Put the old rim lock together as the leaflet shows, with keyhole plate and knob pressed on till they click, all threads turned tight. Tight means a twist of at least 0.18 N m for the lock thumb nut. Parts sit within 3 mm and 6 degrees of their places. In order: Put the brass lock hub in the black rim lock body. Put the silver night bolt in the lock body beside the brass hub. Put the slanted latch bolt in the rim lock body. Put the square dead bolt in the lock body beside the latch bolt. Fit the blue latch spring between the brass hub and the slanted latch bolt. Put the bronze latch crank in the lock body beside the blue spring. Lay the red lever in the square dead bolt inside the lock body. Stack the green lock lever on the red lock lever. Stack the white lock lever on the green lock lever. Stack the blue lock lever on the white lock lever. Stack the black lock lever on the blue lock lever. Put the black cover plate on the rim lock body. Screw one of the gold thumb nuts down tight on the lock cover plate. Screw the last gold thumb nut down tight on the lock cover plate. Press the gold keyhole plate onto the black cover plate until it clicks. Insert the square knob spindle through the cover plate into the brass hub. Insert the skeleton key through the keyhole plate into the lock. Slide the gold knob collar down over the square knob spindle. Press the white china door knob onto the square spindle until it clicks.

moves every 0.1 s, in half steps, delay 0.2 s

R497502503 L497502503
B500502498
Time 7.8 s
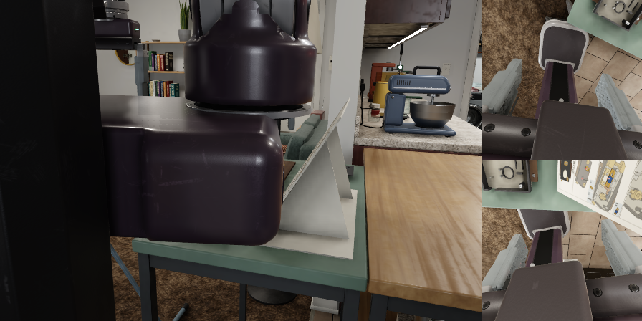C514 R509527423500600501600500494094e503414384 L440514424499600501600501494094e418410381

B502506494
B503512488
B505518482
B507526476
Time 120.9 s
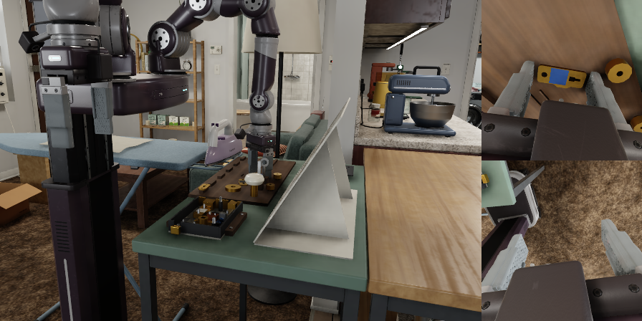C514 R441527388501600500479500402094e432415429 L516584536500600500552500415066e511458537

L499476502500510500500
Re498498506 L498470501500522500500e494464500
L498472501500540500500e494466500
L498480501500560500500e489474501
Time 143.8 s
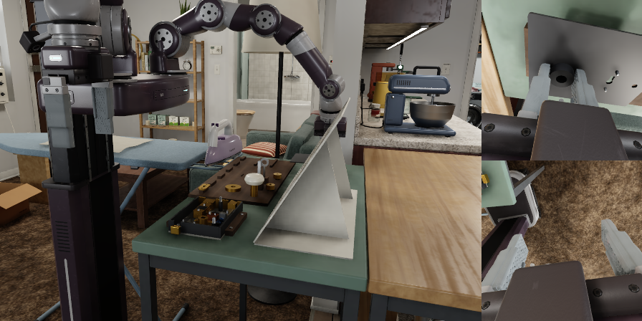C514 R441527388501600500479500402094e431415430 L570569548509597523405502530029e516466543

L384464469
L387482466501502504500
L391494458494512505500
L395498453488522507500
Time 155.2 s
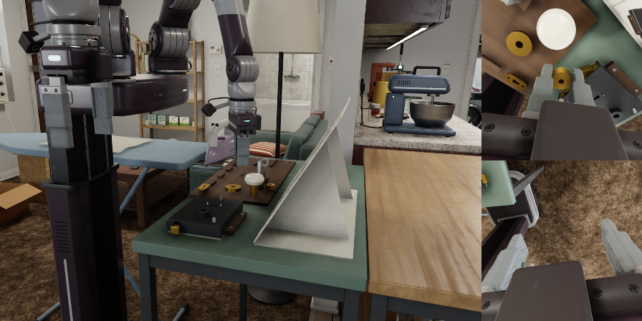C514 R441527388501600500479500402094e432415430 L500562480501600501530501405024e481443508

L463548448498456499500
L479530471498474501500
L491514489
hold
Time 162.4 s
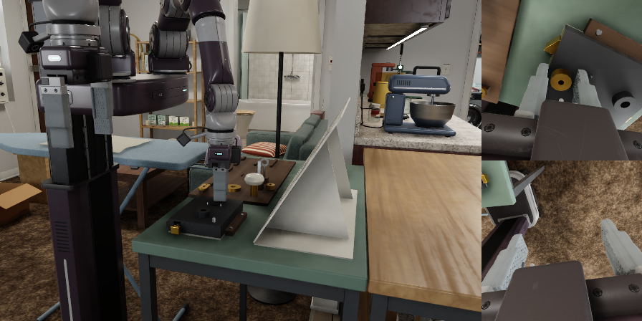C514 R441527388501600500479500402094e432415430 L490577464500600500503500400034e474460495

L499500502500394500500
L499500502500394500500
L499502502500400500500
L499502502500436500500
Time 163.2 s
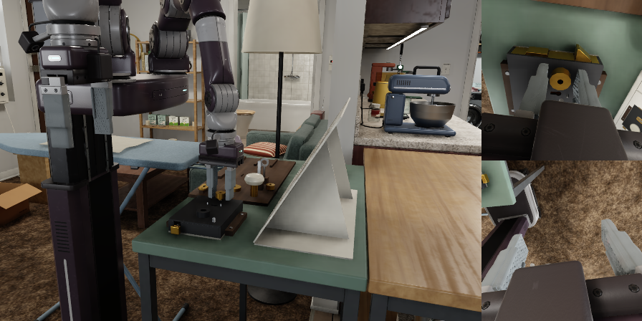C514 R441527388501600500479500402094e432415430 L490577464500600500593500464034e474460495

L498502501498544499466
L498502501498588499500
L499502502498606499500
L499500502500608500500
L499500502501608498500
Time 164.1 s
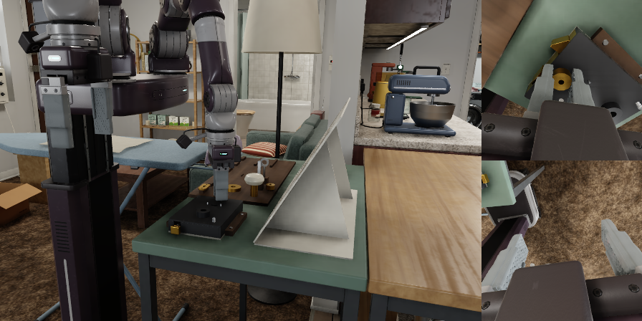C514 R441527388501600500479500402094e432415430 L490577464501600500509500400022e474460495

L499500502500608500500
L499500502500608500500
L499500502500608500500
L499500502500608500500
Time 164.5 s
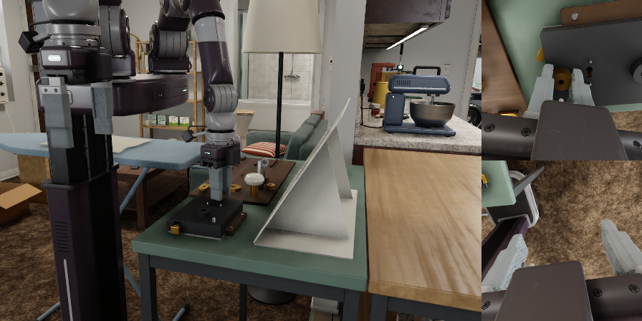C514 R441527388501600500479500402094e432415430 L490577464500600500435500424022e474460495

L499500502500608500500
L499500502498608499500
L499500502500608500500
L499500502500608500500
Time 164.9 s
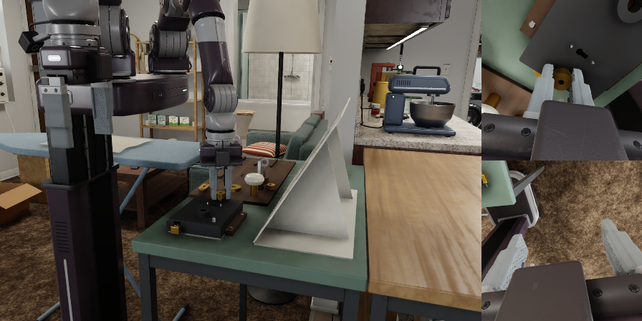C514 R441527388501600500479500402094e432415430 L490577464500600500400500493022e474460495

L499500502500608500500
L499500502500608500500
L499500502498608499500
L499500502498608499500
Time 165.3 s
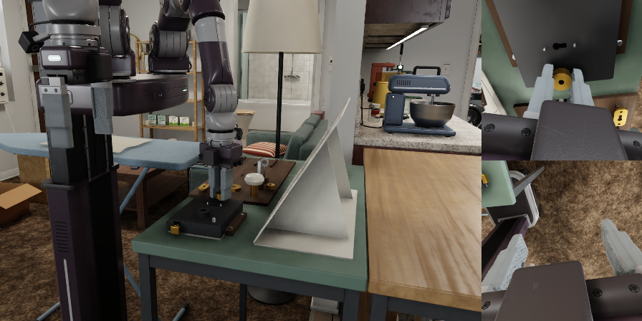C514 R441527388501600500479500402094e432415430 L490577464500600500425500567022e474460495

L499500502500608500500
L499500502500608500500
L499500502498608499500
L499500502498608499500
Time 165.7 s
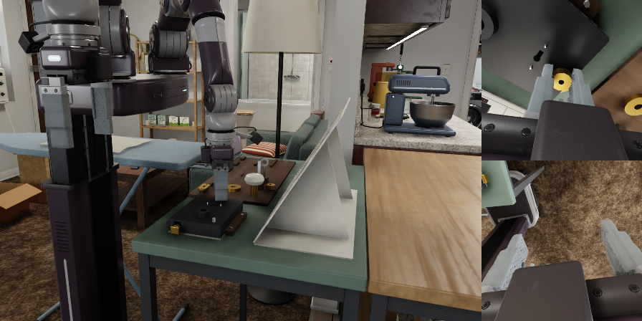C514 R441527388501600500479500402094e432415430 L490577464500600500496500600022e474460495

L499500502500600500500
L499500502500564500500
hold
hold
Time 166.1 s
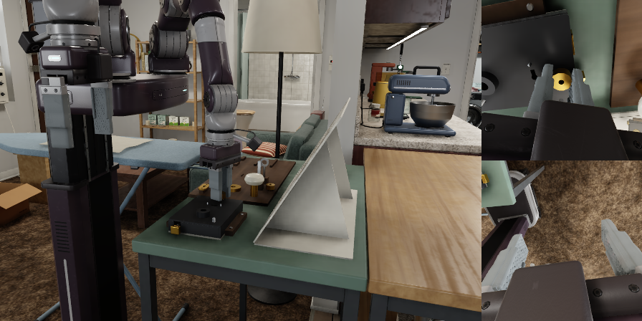C514 R441527388501600500479500402094e432415430 L490577464500600500567500574022e474460495

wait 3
L499498502
hold
hold
L499498502498486499511
L499500502498464499500
L499502504500432500500
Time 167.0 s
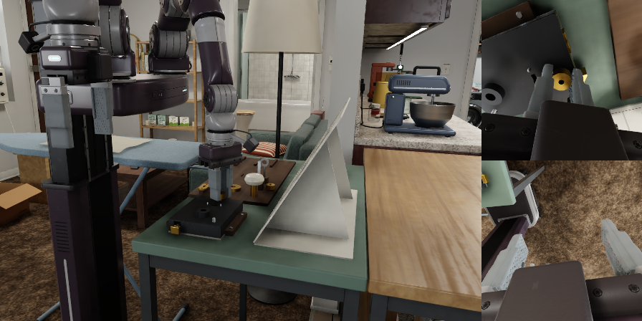C514 R441527388501600500479500402094e432415430 L490577464500600500574500567022e474460495

L499502504501404502500
L499502502499392502500
L499502502500390500500
L499502504500388500500
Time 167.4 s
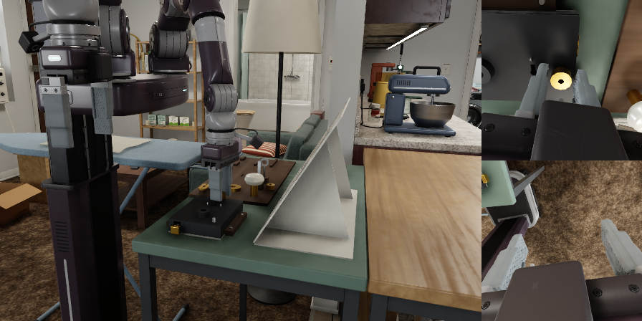C514 R441527388501600500479500402094e432415430 L490577464500600500536500593033e474460495

L497500503502388501500
L499500502502388501500
L499502502500388500500
L499502502500388500500
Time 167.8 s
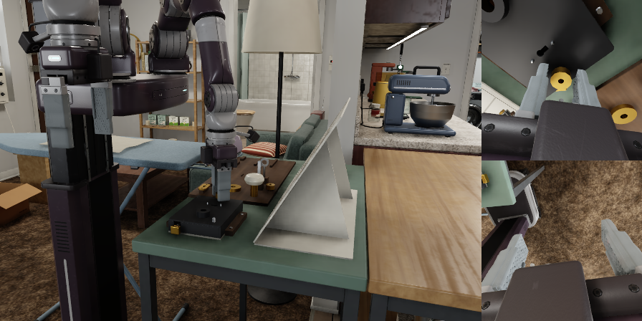C514 R441527388501600500479500402094e432415430 L490577464500600500457500590033e474460495

L499502502500388500500
L499502502500388500500
L498502501500388500500
L498500501500388500500
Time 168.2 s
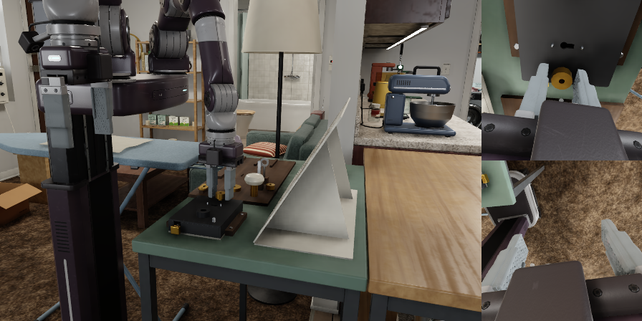C514 R441527388501600500479500402094e432415430 L490577464500600500404500529033e474460495

L499500502500390500500
L499502502499390502500
L499502502499388502500
L499502502500388500500
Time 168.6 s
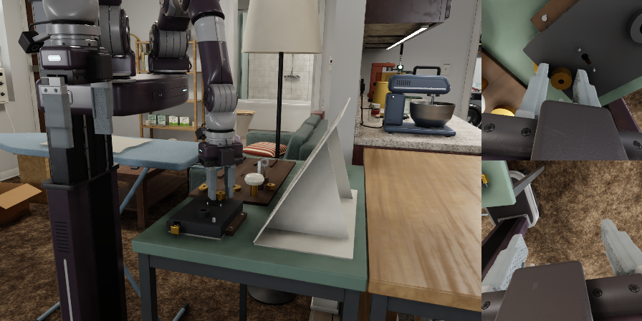C514 R441527388501600500479500402094e432415430 L490577464501600500414501450033e474460495

L499500504500388500500
L499500502500388500500
L499502502500388500500
L499502502500388500500
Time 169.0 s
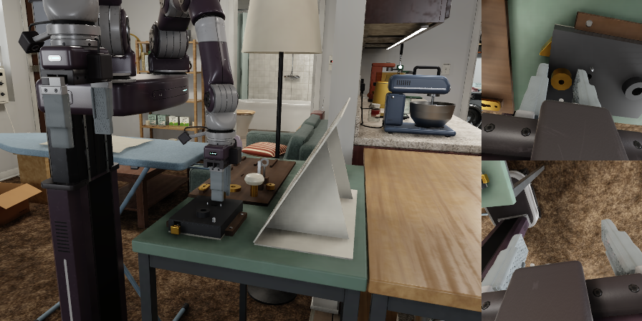C514 R441527388501600500479500402094e432415430 L490577464500600500478500402033e474460495

L499502502500390500500
L499502502500388500500
L498502501500388500500
L498500501500388500500
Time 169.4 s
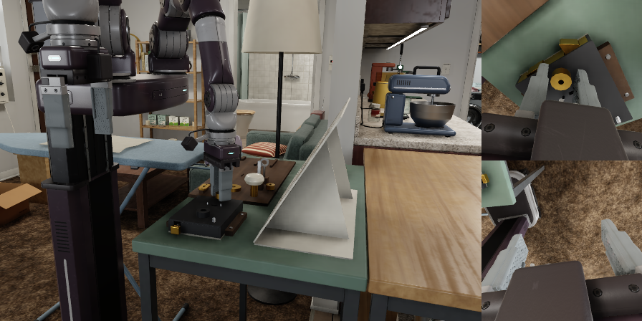C514 R441527388501600500479500402094e432415430 L490577464500600500557500418033e474460495

L499500502500396500500
L499502504500434500500
L499502504
hold
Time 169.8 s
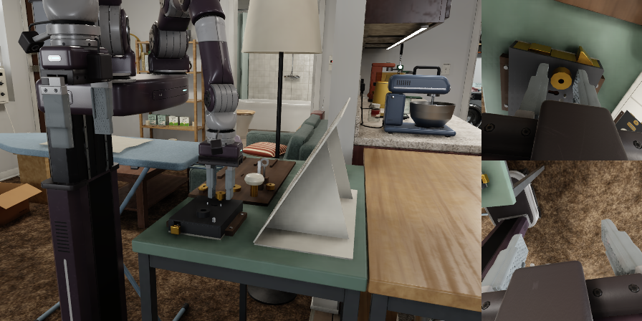C514 R441527388501600500479500402094e432415430 L490577464500600500599500484033e474460495

hold
L499502502498544499467
L499502502498586499500
L499502502501606498500
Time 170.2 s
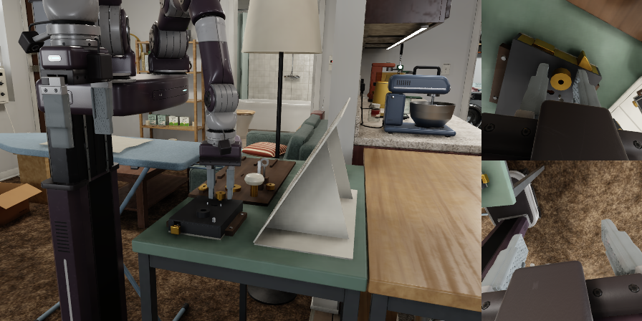C514 R441527388501600500479500402094e432415430 L490577464500600500600500494033e474460495

L499500502501608498500
L499500502500608500500
L499500502500606500500
L499500502500606500500
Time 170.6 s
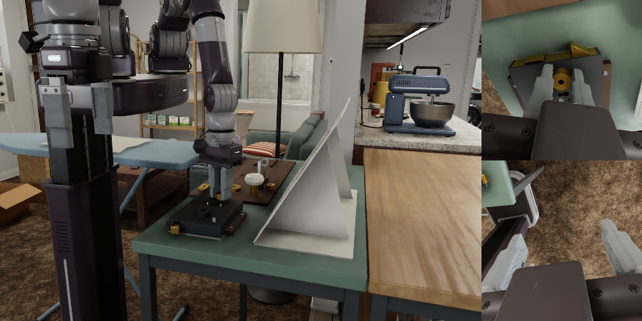C514 R441527388501600500479500402094e432415430 L490577464501600500572500431023e474460495

L499500502500606500500
L499500502500608500500
L499500502500608500500
L499500504500606500500
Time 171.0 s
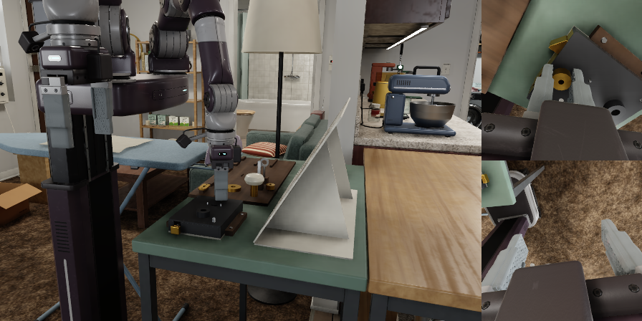C514 R441527388501600500479500402094e432415430 L490577464501600500503500400023e474460495

L499500504500606500500
L499500504500608500500
L499500504500608500500
L499500504500608500500
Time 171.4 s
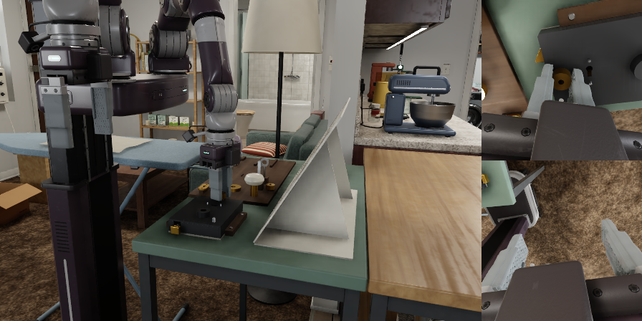C514 R441527388501600500479500402094e432415430 L490577464501600500431500428023e474460495

L499500504500606500500
L499500504500606500500
L499500504500608500500
L499500504500608500500
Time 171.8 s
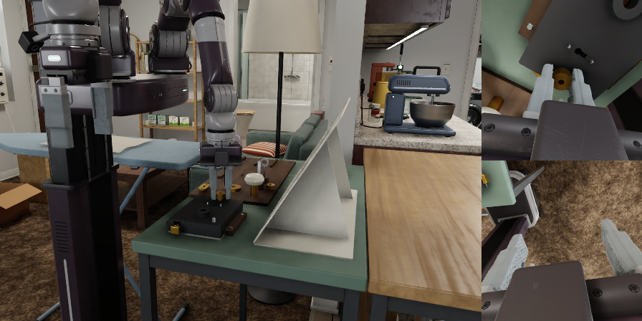C514 R441527388501600500479500402094e432415430 L490577464501600500400501498023e474460495

L499500504500606500500
L501500504500606500500
L501500504500608500500
L499500502500608500500
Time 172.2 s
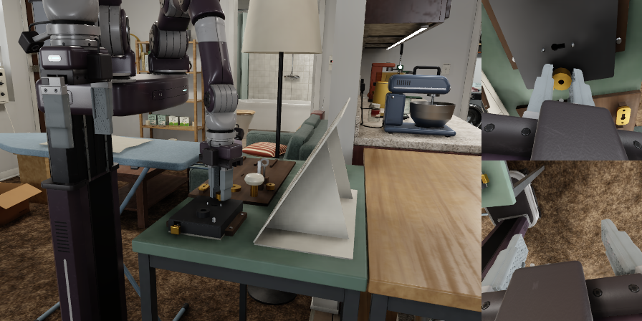C514 R441527388501600500479500402094e432415430 L490577464500600500428500570023e474460495

L499500502499608498500
L499500502498606499500
L499500502500606500500
L499500502500606500500
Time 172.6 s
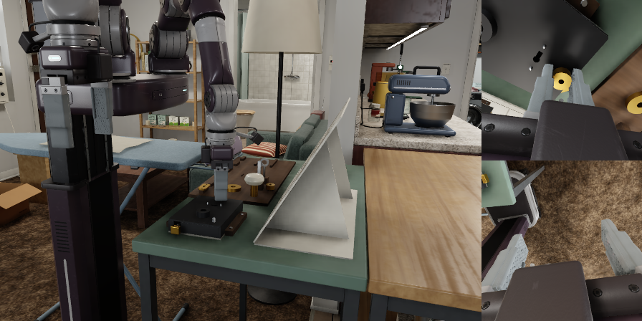C514 R441527388501600500479500402094e432415430 L490577464500600500500500600022e474460495

L499500502498600499500
L499500502498564499500
L499500502500524500500
hold
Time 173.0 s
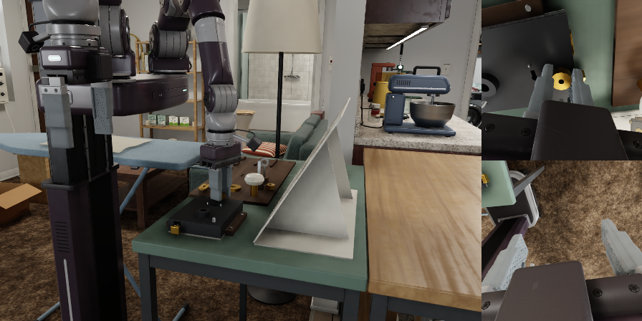C514 R441527388501600500479500402094e432415430 L490577464500600500569500572022e474460495

hold
L499500502500484500511
L499500502500464500500
L499502502500432500500
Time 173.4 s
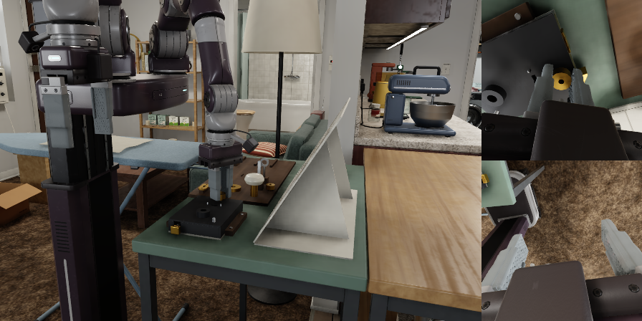C514 R441527388501600500479500402094e432415430 L490577464500600500576500565022e474460495

L499502504500404500500
L499502504500392500500
L499502502500388500500
L499502502500388500500
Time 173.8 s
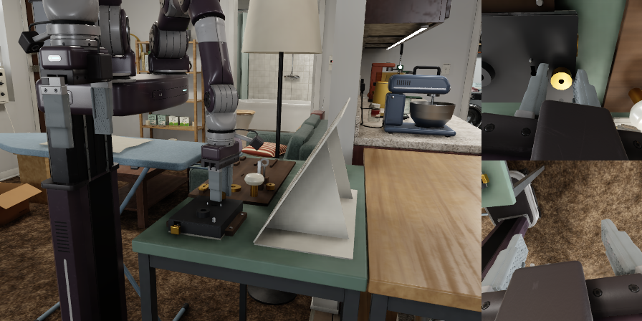C514 R441527388501600500479500402094e432415430 L490577464500600500539500592033e474460495

L499500502500388500500
L499500502500388500500
L499502502500388500500
L498502501500388500500
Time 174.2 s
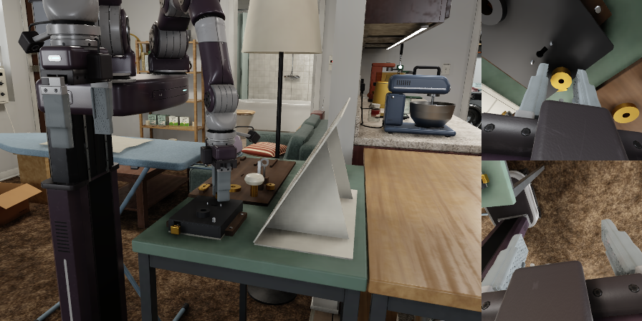C514 R441527388501600500479500402094e432415430 L490577464500600500459501591033e474460495

L498502501500388500500
L499502502500388500500
L499502502499390502500
L499500502499390502500
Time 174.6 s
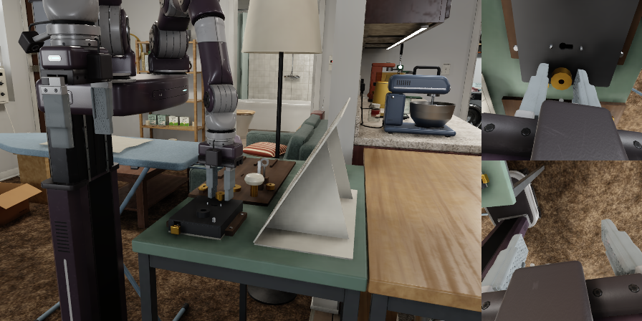C514 R441527388501600500479500402094e432415430 L490577464501600499405501532033e474460495

L499500504500388500500
L499502504500388500500
L499502502500388500500
L499502502499388502500
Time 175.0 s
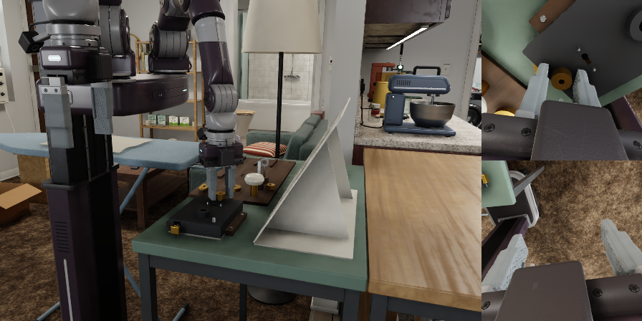C514 R441527388501600500479500402094e432415430 L490577464501600499412500452033e474460495

L499500502499388502500
L499502502500388500500
L499502502500388500500
L498502501500388500500
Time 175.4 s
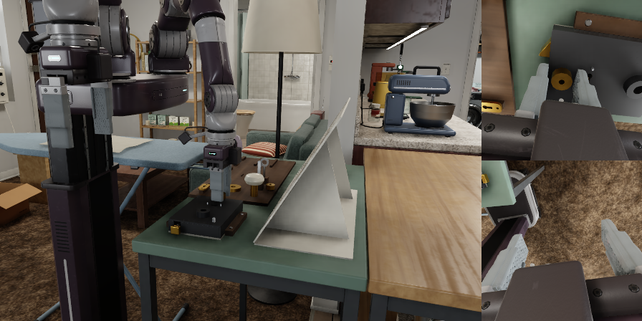C514 R441527388501600500479500402094e432415430 L490577464500600499475500403033e474460495

L498500501500388500500
L499500502500388500500
L499502502500388500500
L499502502500388500500
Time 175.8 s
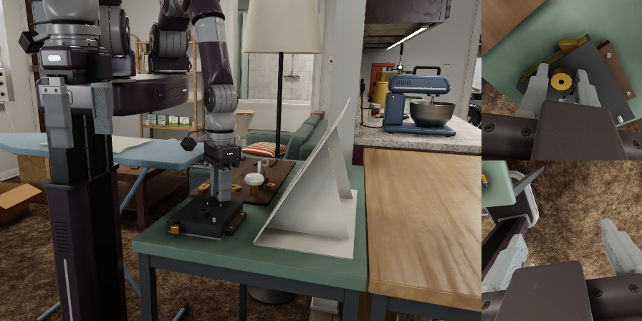C514 R441527388501600500479500402094e432415430 L490577464500600500555500416033e474460495

L499502502500396500500
L499500502500434500500
hold
hold
